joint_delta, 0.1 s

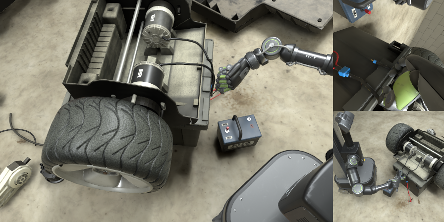R joints 50 71 122 95 137 50 20, 537 -136 310, 81 44 -39, -54 81 -21, 15, tips 18 29 98, 20 72 98, 6 50 71, -12 46 64, -26 44 58. Torso joints 136. Camera 172 295 1119, 42 -23 -88, -63 -77 -10

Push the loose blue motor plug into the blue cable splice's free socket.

R554437521378509633557500t500499500i500500500m500500500r500500500l500500500
